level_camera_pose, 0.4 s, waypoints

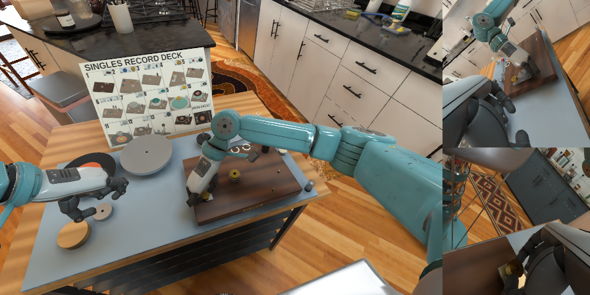R -46 499 257, 1 100 0, -70 1 -71, 10, tips 17 28 106, 18 63 107, 7 43 72. L -241 387 179, 0 100 0, -74 0 -68, 19, tips 17 -23 106, 17 -70 108, 6 -44 74. Base. Head -18 49. Camera 560, 0 75 66, 100 0 0
R488625314501600500430501429010t500500500i500500500m500500500 L440597295500600500426500432019t500500500i500500500m500500500 B500500500 E500500

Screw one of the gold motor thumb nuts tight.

R489625314501600500400501507000t501510497i502489496m500500496 L440597295499600500426500432019
